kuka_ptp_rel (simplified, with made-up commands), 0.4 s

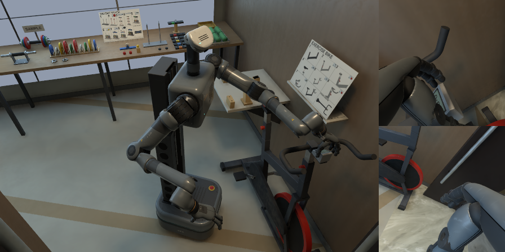R joints -43 26 40 128 71 -73 -40, 266 -501 893, 0 0 -100, 96 29 0, 96, tips 17 -13 122, 29 106 123, 6 107 125, -18 107 121. L joints 73 6 -55 48 27 -78 87, 749 -45 1018, 7 -15 -99, -87 -50 1, 73, tips 17 0 123, 28 -90 125, 6 -90 125, -16 -90 121. Torso joints 708. Base. Camera 420 -1100 2011, -26 70 -66, 95 32 -3

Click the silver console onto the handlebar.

R: PTP_REL {A1 -0.08, A2 -0.05, A3 0.04, A4 0.16, A5 -0.01, A6 -0.01, A7 0.04}
L: PTP_REL {A1 -1.81, A2 6.57, A3 3.89, A4 18.73, A5 -3.62, A6 -10.45, A7 2.50}
L: GRIP(84.6)
L: SET_thumb({thumb_x 0.0, thumb_y 1.2, thumb_z -0.1})
L: SET_index({index_x 0.5, index_y -1.7, index_z -0.2})
L: SET_middle({middle_x 0.0, middle_y -1.7, middle_z 0.1})
L: SET_ring({ring_x -0.4, ring_y -1.7, ring_z 0.1})
